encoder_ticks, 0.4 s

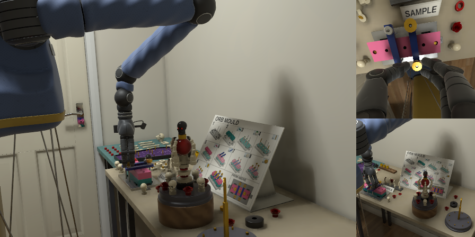R joints 97 2 -125 128 -59 -13 -49, 422 59 104, -1 -2 -100, -21 -98 2, 26, tips 0 -25 176, 15 23 177, -15 24 178. Torso joints 838. Base. Camera 53 -1442 505, 37 92 -15, 92 -38 -5
3149,2076,630,3500,1380,1895,1490,26,0,-25,176,15,23,177,-15,24,178,838,0,0,2048

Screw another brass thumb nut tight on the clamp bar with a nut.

3174,2056,604,3512,1412,1883,991,26,0,-25,176,15,23,177,-15,23,178,838,0,0,2048
